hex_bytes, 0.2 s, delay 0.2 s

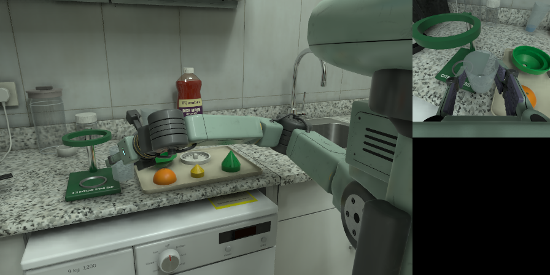R -214 254 688, -57 47 67, 76 0 65, 55. Base. Camera 1241, 0 28 96, 100 1 0

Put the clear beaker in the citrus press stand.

7FD7FB804800800800927800800800
